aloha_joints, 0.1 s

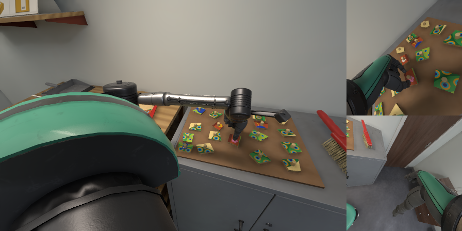R joints 108 96 -58 138 -82 94 -138, 320 -301 1205, 0 0 -100, 100 0 0, 96, tips 15 -12 123, 21 106 124, 4 106 125, -13 107 122, -28 104 102. L joints 49 72 -52 123 39 -88 83, 464 324 949, 0 1 -100, -81 -59 -1, 14, tips 15 -27 125, 15 -67 126, 7 -43 74, -9 -40 66, -22 -39 59. Torso joints 288. Base. Head 60 35. Camera 80 76 1357, 36 71 -60, 86 -50 -7
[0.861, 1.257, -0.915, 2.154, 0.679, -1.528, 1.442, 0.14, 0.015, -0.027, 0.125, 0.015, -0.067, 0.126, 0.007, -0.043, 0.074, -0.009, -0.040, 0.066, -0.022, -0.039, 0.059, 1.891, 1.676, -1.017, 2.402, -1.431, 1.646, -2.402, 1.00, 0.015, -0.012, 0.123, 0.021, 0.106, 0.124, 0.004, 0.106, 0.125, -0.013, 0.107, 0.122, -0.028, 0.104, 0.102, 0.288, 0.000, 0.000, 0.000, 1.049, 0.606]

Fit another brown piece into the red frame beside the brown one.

[0.837, 1.251, -0.929, 2.138, 0.650, -1.499, 1.452, 0.05, 0.015, -0.033, 0.125, 0.015, -0.061, 0.126, 0.007, -0.043, 0.074, -0.009, -0.040, 0.066, -0.021, -0.039, 0.059, 1.891, 1.676, -1.017, 2.402, -1.431, 1.646, -2.402, 1.00, 0.015, -0.012, 0.123, 0.021, 0.106, 0.124, 0.004, 0.106, 0.125, -0.013, 0.107, 0.122, -0.028, 0.104, 0.102, 0.287, 0.000, 0.000, 0.000, 1.048, 0.606]
